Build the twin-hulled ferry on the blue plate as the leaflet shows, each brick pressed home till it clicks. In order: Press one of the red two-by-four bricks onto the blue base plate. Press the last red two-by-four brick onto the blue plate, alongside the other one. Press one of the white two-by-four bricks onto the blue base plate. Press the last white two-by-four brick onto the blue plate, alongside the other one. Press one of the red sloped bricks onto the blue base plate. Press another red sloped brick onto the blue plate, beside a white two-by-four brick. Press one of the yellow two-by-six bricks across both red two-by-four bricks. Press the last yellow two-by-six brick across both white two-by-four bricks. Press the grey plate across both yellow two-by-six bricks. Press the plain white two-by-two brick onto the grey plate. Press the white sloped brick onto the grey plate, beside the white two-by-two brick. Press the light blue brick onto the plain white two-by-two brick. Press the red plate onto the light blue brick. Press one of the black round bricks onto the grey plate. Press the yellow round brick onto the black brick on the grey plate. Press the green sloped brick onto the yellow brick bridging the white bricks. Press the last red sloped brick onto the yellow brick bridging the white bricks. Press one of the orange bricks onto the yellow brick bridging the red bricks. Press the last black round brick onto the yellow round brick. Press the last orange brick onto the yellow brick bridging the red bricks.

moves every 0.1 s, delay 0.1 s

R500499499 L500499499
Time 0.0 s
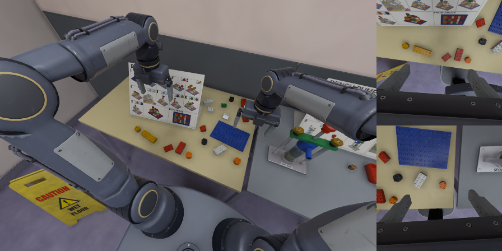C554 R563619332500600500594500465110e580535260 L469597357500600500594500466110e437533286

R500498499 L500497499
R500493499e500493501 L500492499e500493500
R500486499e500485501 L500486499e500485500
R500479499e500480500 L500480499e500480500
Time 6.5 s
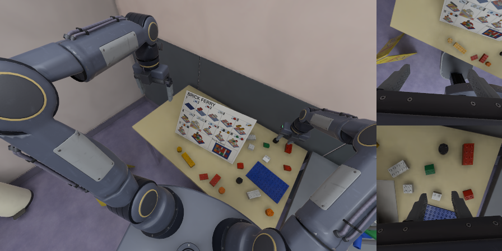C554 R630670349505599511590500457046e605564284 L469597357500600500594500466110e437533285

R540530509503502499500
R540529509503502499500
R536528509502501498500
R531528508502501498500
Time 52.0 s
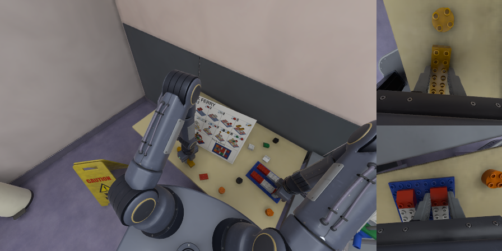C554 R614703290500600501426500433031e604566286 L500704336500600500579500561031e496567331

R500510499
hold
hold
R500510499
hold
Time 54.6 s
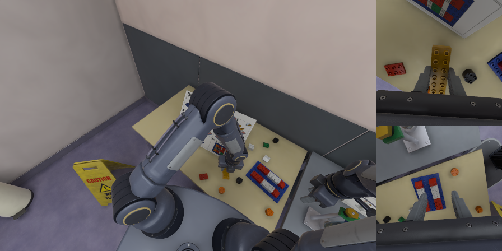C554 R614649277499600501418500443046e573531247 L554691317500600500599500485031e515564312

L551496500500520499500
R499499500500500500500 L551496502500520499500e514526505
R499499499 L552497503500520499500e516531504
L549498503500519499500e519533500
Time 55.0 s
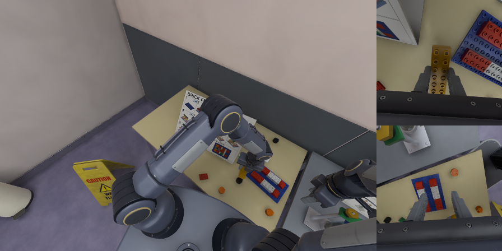C554 R614649277500600500418500443046e573530246 L577690317500600500590500455031e522573313

L546501503501519499500e519534496
L540504503501519499500
L527508502500516499500
L513509501500512499500
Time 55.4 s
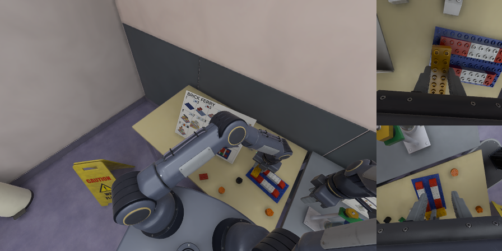C554 R614649277500600500418500443046e572530246 L596691319500600500573500432031e530589312

L505506500500507499500
hold
hold
hold
hold
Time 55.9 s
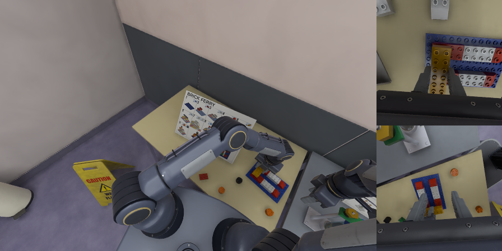C554 R614649277500600500418500443046e572530246 L599694319501600500567499426031e532594312

hold
R498498500 L498498500
hold
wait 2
L499504499501500501500
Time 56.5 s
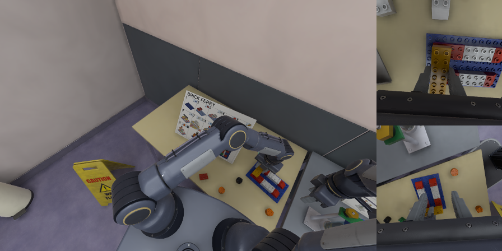C554 R614648277500600500418500443046e572530246 L599694319501600500567499426031e531594312

L499507500
L499506500
L499503500
L499502499
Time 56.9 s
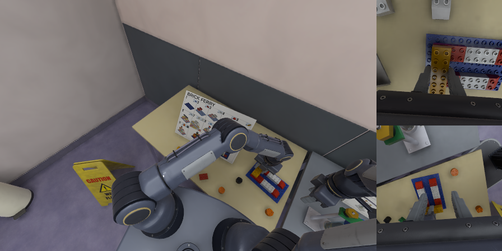C554 R613648277500600500418500443046e572530246 L598696319500600500567501426031e532596311

L499503499
L499505499
L499508499
L499510499
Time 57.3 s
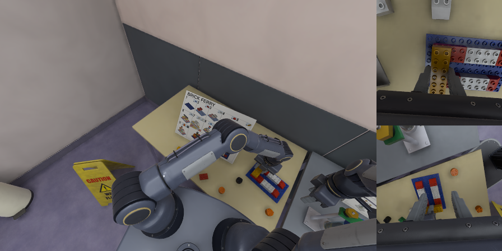C554 R614648277500600500418500443046e573530246 L599697319500600501567501426031e533596311

L499512499
L499512499
hold
hold
L499504499
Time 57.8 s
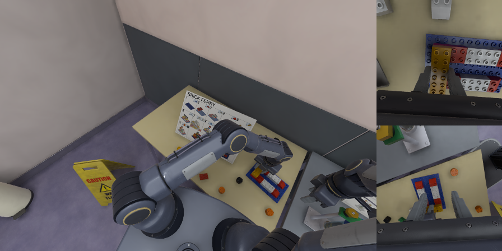C554 R614648278500600500418500443046e573530247 L599697320500600501567501426031e534597311

L499500499500499500510
L499499499
L498499499
hold
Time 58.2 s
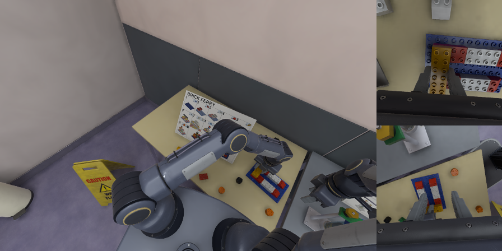C554 R614648277500600500418500443046e572530246 L599697319500600501568501426031e533597311

hold
hold
L499497499
L499489499
L497480499
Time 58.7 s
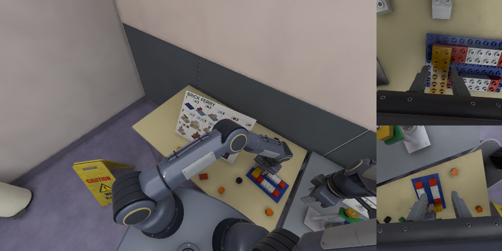C554 R613648277500600500418500443046e572530246 L598697319499600501568501426041e533596311

L489477499
L478480499500498500505
L464487499500497500500
L454494499500496500500
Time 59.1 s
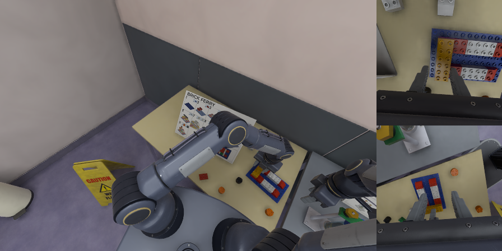C554 R613648277500600500418500443046e572530246 L594689319500600501569501427041e529586312

L449498499500496500500
L448500498499496500500e476474511
L449501497499496500500e477478509
L449501497500496500500e479479506
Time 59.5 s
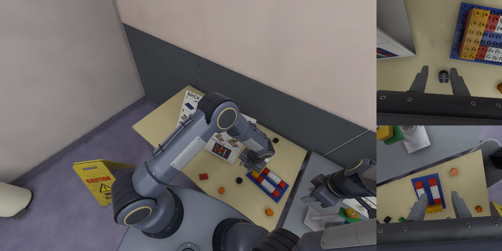C554 R614648277500600500418500443046e573530246 L573687318500600500573500431041e519572316

L453501498500497501500e482482503
L460501498500497501500e486486501
R499499499 L469501499500497501500
L480500499500497500500
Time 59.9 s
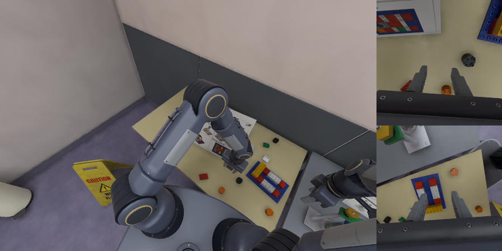C554 R614648277500600500418500443046e573530246 L553688317500600500576500435046e510564318

L490500499
hold
hold
hold
hold
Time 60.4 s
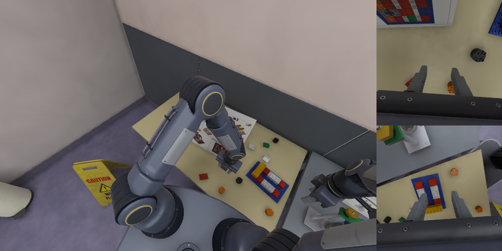C554 R614648277500600500418500443046e573530246 L548688317500600500578500437046e509562317

B501503496
B503511484
B506522468
B510531454
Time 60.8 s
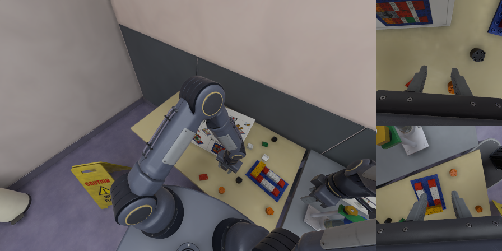C554 R613649278500600500418500443046e573530247 L548688317500600500578501437046e508562317

B513539441
B515544434
B515546433
B514544435
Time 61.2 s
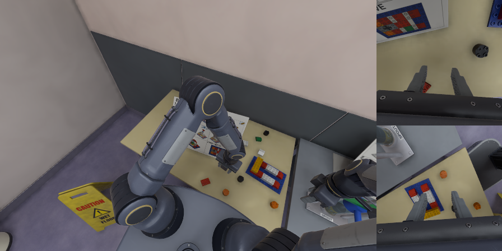C554 R614648278500600500418500443046e574530247 L548688317500600500578500437046e509562316

B512537443
B510529455
B506519472
B503509486
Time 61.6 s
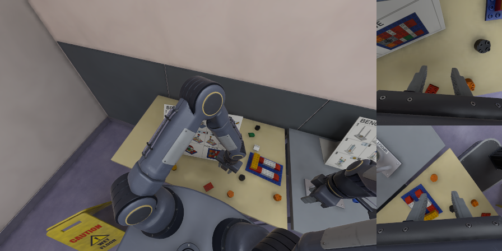C554 R614648277500600500418500443046e574530246 L549688317500600500578500437046e509562316

B503501489
B508496479
B514494462
B519493448
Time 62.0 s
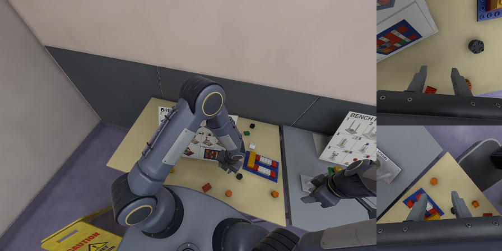C554 R614648278500600500418500443046e572530247 L549688317500600501578500437046e507562317

B522492440
B524491434
B524491434
B522492439
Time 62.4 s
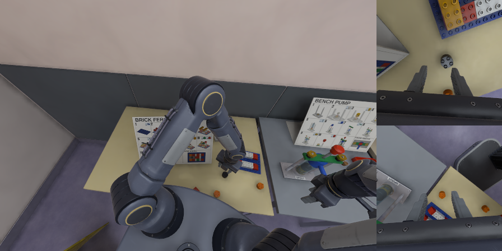C554 R614648277500600500418500443046e572530246 L549688317500600500578500437046e506562316

B519493447
B514494460
B509497476
hold
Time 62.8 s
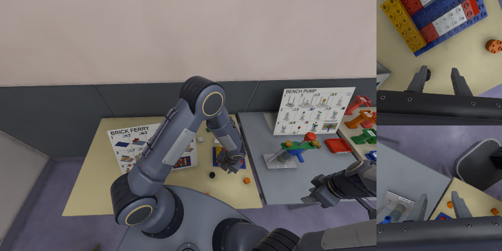C554 R613649277500600500418500443046e572530245 L548688317500600500578500437046e507562317

hold
hold
hold
hold
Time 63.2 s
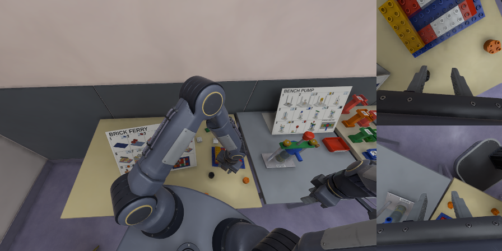C554 R614648277500600500418500443046e573530246 L549688317500600500578500437046e509562317

hold
hold
L497490505
L496483513
L492484528
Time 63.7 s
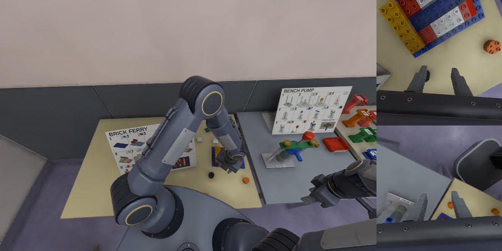C554 R614648277500600500418500443046e573530246 L548687318500600500578500437046e507561318

L489491542
L487498550500501500500
L487502551
L486504553
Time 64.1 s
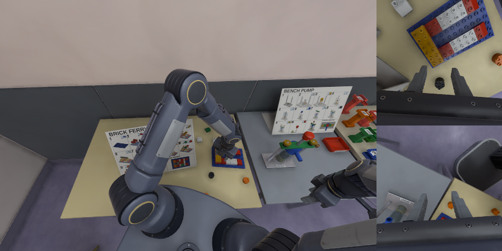C554 R614648277500600500418500443046e573530246 L544683334500600500578500437046e498562326

L486504553
L487505551
L486505552
L486504552
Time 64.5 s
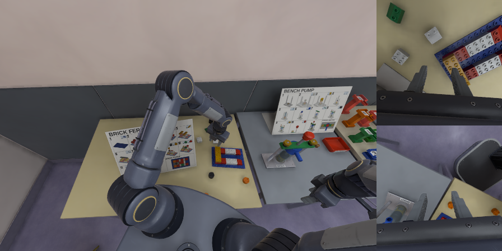C554 R614648277500600500418500443046e573530246 L538685358500600500577500437046e489569335

L487504552
L487505552500501500500
L486505551
L479504549
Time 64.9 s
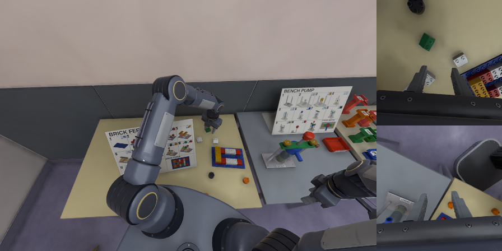C554 R614648277500600500418500443046e573530245 L533687381500600500577500436046e484579343

L472504543
L462504529e475514510
L452504516e467501506
L448503503501501500500
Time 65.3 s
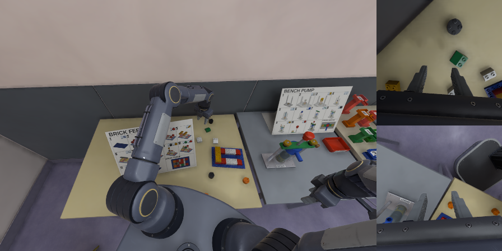C554 R614648277500600500418500443046e573530245 L520689399500600499577500436046e477589348

L446503494
L447502490
L446503490
L452506490
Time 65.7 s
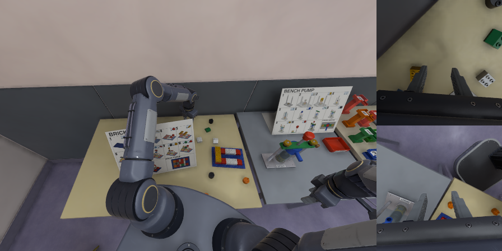C554 R614648277500600500418500443046e573530245 L497691398500600500576500435046e462583348

L458510492
L472511494
L485511496500501500500
L495507498
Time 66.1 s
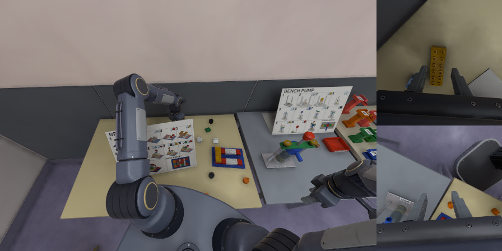C554 R614648277500600500418500443046e573530245 L479695395500600500576500435046e451581346

L498502499500500500500
hold
hold
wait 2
L501500499
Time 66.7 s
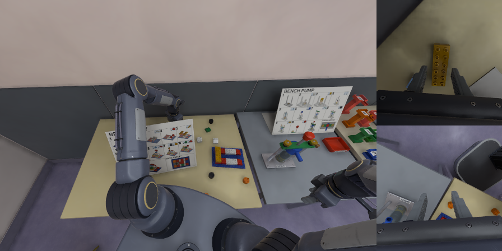C554 R614648277500600500418500443046e573530245 L478697394500600500576500435046e450582346

hold
hold
hold
L500506498
L500513498500499500500
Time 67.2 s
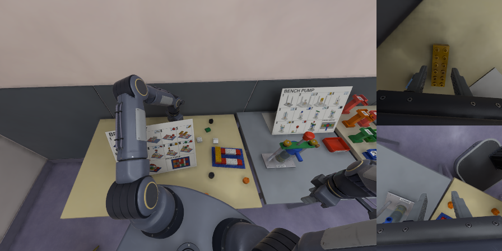C554 R614648277500600500418500443046e573530245 L478697394500600500576500435046e450582347

L499515499
L499512499500500500475
L500507498
L500503499
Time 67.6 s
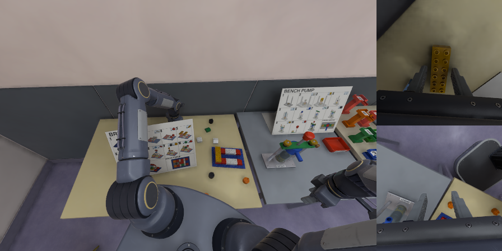C554 R614648277500600500418500443046e573530245 L478703394500600500576500435046e451586348

hold
hold
hold
hold
L500488499
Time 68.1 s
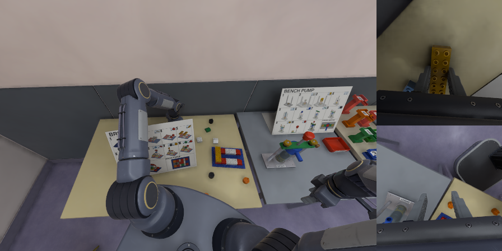C554 R614648277500600500418500443046e573530245 L478704394500600500576500435031e451587348

L501475499
L508463501500498500500
L516457502500496500500
L527458505500495500500
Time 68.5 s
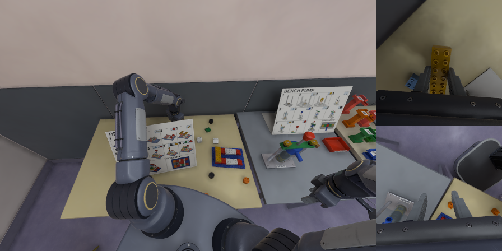C554 R614648277500600500418500443046e573530245 L480692395500600500578500437031e451580346

L536462507500493500500e517489496
L541465508500493500500
L543468507500493500500
L545472502500492500500
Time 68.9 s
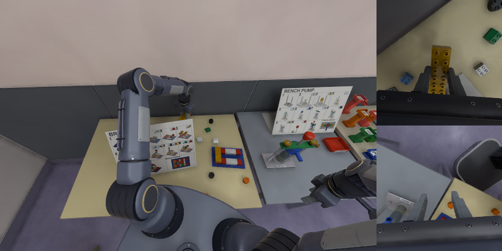C554 R614648277500600500418500443046e573530245 L496676398500600500583500445031e458574343

L548476496500492500500
L546487485500493500500
L543497475500493500500
L540506466500493499500
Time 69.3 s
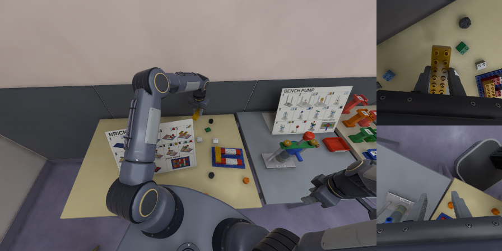C554 R614648277500600500418500443046e573530245 L517668394500600500589500455031e471572342

L535512461500493499500
L533515459500492500500
L533515459500492500500
L532515459500493500500
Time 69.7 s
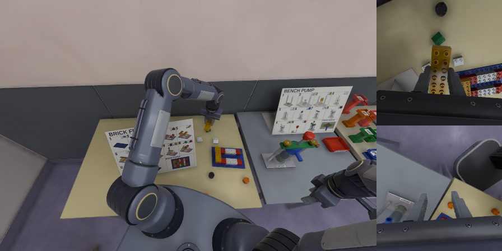C554 R614648277500600500418500443046e573530245 L533673378500600500594500466031e482569338

L532516458500493500500
L532515459500493500500e527504490
L532515460500493499500
L532516460500492499500
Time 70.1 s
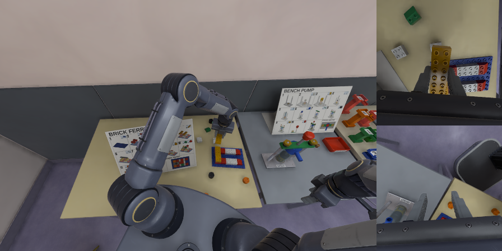C554 R614648277500600500418500443046e573530245 L547680360500600500597500476031e494569334

L531516461500492500500
L528518463500493500500
L524519470500493500500
L515518480500494499500
